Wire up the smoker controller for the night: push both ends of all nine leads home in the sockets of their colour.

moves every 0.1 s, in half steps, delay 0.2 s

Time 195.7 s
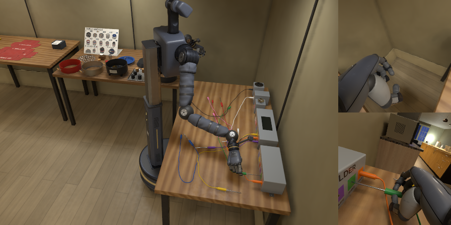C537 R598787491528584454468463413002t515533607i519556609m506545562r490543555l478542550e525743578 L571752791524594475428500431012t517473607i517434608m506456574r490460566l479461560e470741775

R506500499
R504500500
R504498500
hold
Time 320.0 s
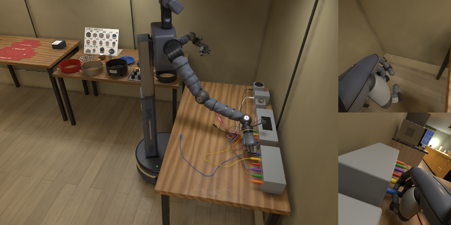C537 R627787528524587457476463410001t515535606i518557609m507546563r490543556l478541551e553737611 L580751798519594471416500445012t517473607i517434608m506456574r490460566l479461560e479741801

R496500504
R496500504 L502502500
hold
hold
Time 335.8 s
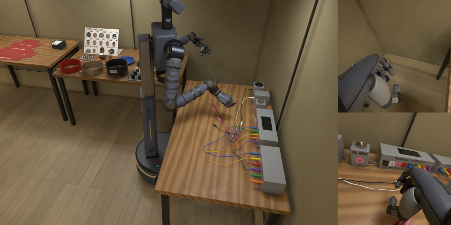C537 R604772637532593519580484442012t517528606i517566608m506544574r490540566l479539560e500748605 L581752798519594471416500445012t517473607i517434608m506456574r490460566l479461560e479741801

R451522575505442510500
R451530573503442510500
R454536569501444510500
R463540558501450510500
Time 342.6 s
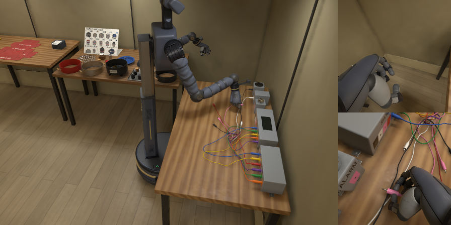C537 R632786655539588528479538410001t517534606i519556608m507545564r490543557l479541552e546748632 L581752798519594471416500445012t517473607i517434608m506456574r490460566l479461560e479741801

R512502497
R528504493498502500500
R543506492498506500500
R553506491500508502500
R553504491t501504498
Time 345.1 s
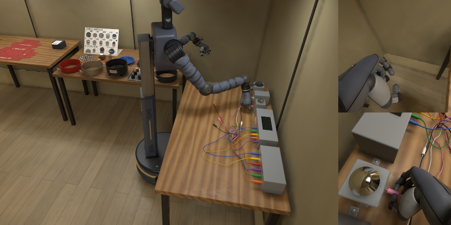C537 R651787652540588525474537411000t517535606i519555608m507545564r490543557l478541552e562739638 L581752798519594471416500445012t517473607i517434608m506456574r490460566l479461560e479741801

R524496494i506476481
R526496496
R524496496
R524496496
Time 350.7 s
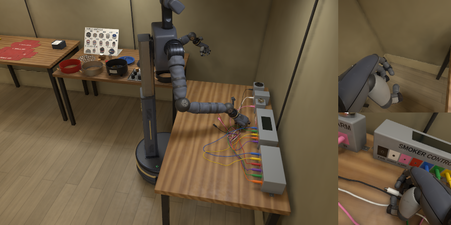C537 R626796611510594533595500469009t517530606i518564608m507543574r490540566l478539560e520735587 L581752798519594471416500445012t517473607i517434608m506456574r490460566l479461560e479741801

Ri501495500
Rt500502500i500497500
Rt501503500i500501500
Rt501504500
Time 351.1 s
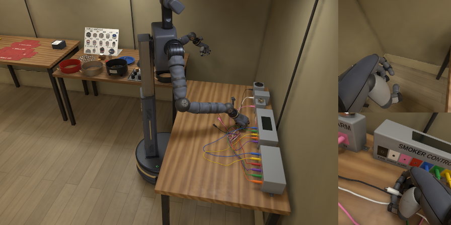C537 R626796611510594533595500469004t517532607i518559608m507543574r490540566l478539560e520735587 L581752798519594471416500445012t517473607i517434608m506456574r490460566l479461560e479741801

Rt501505499
hold
Ri500499499
hold
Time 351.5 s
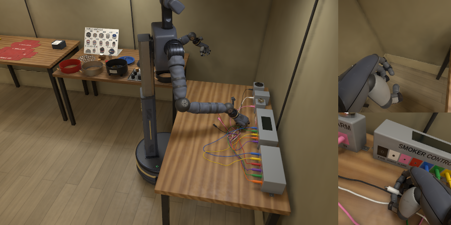C537 R626796611510594533595500469002t517535607i518561609m507543574r490540566l478539560e520735587 L581752798519594471416500445012t517473607i517434608m506456574r490460566l479461560e479741801

hold
Rt500503499
hold
hold
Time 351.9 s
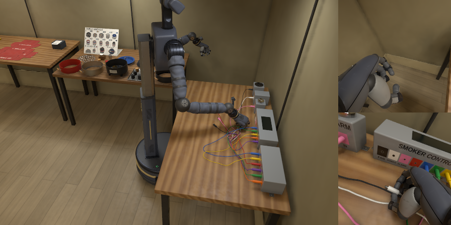C537 R626796611510594533595500469002t517536607i518562608m507543574r490540566l478539560e520735587 L581752798519594471416500445012t517473607i517434608m506456574r490460566l479461560e479741801

Rt500499499
Rt501501498i501496498r500500499l501501499
Rt501505497i501493497m500500497r500500497l501500497
Rt501508496i501491496l501500497
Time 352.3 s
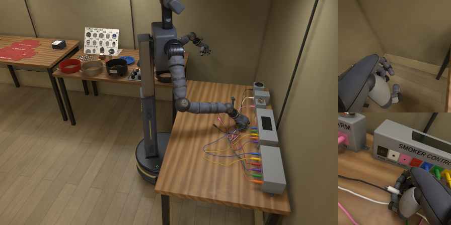C537 R626796611510594533595500469002t517535607i518561608m507543574r490540566l478539560e520735587 L581752798519594471416500445012t517473607i517434608m506456574r490460566l479461560e479741801

Rt501508496m500500497r500500497l501500497
Rt501509496m500500497r500500497l501501497
Rm500500497r500500497
Rt502509495m500500497r500500497l500500498
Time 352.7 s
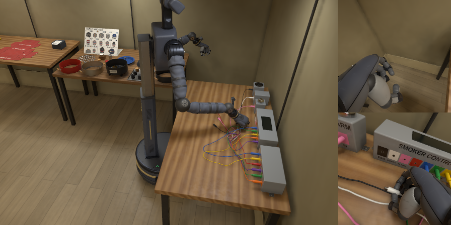C537 R626796611510594533595500469000t517535606i519558606m507543570r490540562l479539556e520735587 L581752798519594471416500445012t517473607i517434608m506456574r490460566l479461560e479741801

Rm500500497r500501497l500500498
Rm500500497l500500498
Rm500500497r500501498l500501498
Rt502510494i501492496m500501498
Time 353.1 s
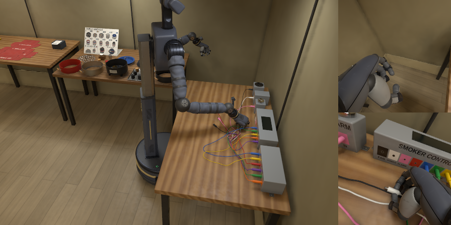C537 R626796611510594533595500469000t517536607i519558606m507544566r490540559l479540553e520735587 L581752798519594471416500445012t517473607i517434608m506456574r490460566l479461560e479741801

R500496500t502512494i502491496m500501498r500501498l500501499
R500492500t502512493m500501499l500501499
R500488500r499501499
R502484502i501491496r499502499
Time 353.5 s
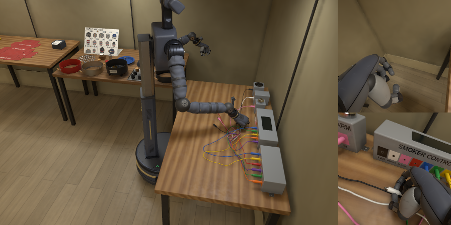C537 R626795611510594533595500469000t517536607i519557606m507544563r490542557l478541551e520735587 L581752798519594471416500445012t517473607i517434608m506456574r490460566l479461560e479741801

R504484504
R505486506r500501500
R502492504
hold
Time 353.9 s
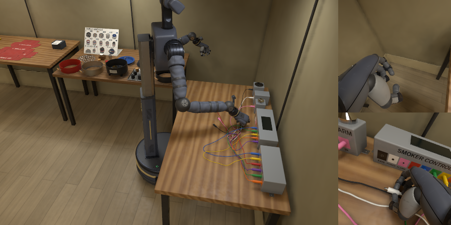C537 R626792611510594533595500469000t516536606i519557606m507545563r490543556l478542551e520734586 L581752798519594471416500445012t517473607i517434608m506456574r490460566l479461560e479741801

hold
R500508500
R500518502
R500518502
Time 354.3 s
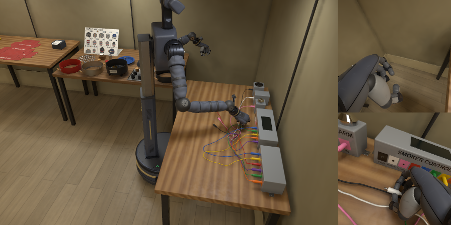C537 R627792611511594533595500469000t516536606i519557606m507545563r490543556l478542551e520734586 L581752798519594471416500445012t517473607i517434608m506456574r490460566l479461560e479741801

R500514500
R500510500
R500506500
R500502500
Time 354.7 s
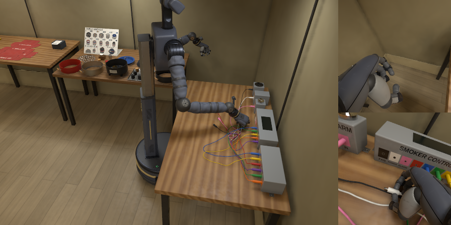C537 R627795611510594533595500469000t516536606i519557606m507545563r490543556l478542551e521735587 L581752798519594471416500445012t517473607i517434608m506456574r490460566l479461560e479741801

hold
hold
R500502502t503511494i501492496m500500501l500500501
R498502502t502505497i500497499m500499505r500500503l501499503
R498500500t501498499i499503501m500500506r500496506l501498507
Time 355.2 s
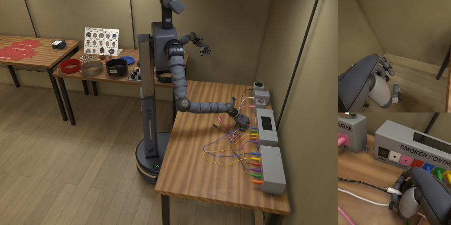C537 R627796611510594533595500469000t516536606i519557606m507545563r490543556l478542551e521735587 L581752798519594471416500445012t517473607i517434608m506456574r490460566l479461560e479741801

R500498498t501495500i499505501m500499508r500497508l500499504
R502496498t501495500i499505501m500498505
R504496498m499499504r500501503l500500502
R508496497i500501500r500500502
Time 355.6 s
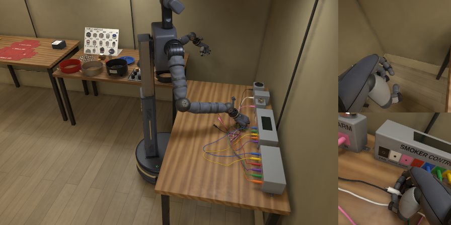C537 R627796611510594533595500469003t517534606i518560607m507544570r490540562l478540556e521735587 L581752798519594471416500445012t517473607i517434608m506456574r490460566l479461560e479741801

R512498497
R514500497m500501501l500500501
R516500495
R514500495
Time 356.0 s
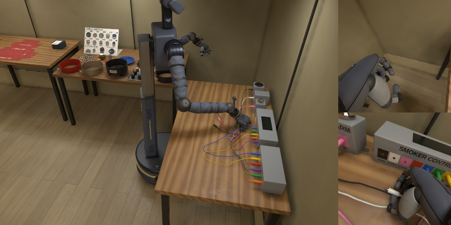C537 R628795611510594533595500469007t518531606i518563608m506543573r490540566l478540558e522735587 L581752798519594471416500445012t517473607i517434608m506456574r490460566l479461560e479741801

R510500497
R502504500l501499501
R498504502
hold
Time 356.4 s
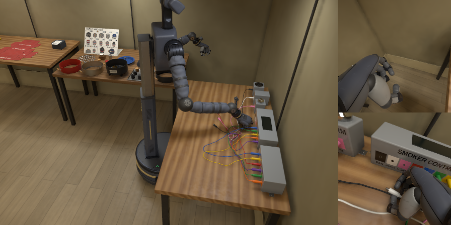C537 R631795610510594533595500469008t518530606i518563608m506543574r490540566l478540559e525735588 L581752798519594471416500445012t517473607i517434608m506456574r490460566l479461560e479741801

R498502500
hold
hold
R498494500t500497500i500503500
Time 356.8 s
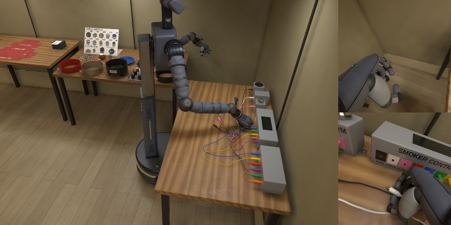C537 R631796610511594533595500469008t518530606i518563608m506543574r490540566l479539560e525735588 L581752798519594471416500445012t517473607i517434608m506456574r490460566l479461560e479741801

R496486500
R498480496
R497478494
R499484494
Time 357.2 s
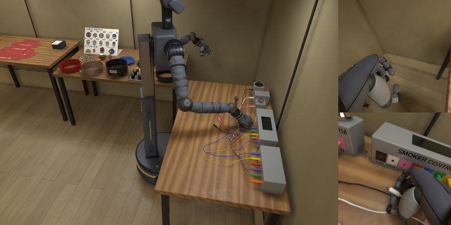C537 R630795610511594533595500469011t518528606i518566608m506544574r490540566l479539560e524735588 L581752798519594471416500445012t517473607i517434608m506456574r490460566l479461560e479741801

hold
hold
hold
R506504499500514500500
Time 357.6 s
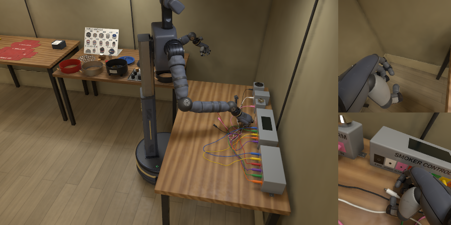C537 R630792609510594533595500469012t518528606i518566608m506544574r490540566l479539560e524734586 L581752798519594471416500445012t517473607i517434608m506456574r490460566l479461560e479741801

R510508497498526500500
R508512497498520500500
R502514500500508500500e503506508
R500516500e502500500
